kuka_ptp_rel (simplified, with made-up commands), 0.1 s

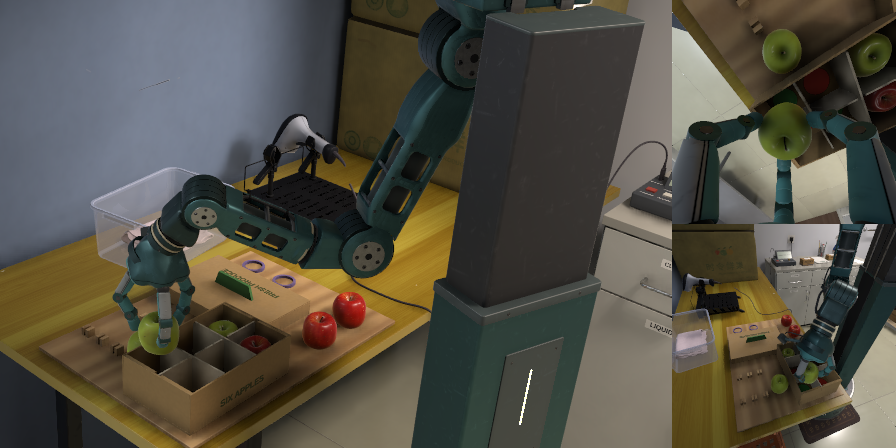R joints -72 15 100 -16 -78 -158, 245 406 880, 0 0 -100, -68 -74 0, 57, tips 0 -36 152, 33 19 152, -31 18 152. Torso joints 712. Base. Camera -961 928 1714, 74 -52 -44, -54 -84 9

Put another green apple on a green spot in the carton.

PTP_REL {A1 -0.03, A2 -0.19, A3 -0.68, A4 -0.06, A5 0.83, A6 0.27}
GRIP(41.7)
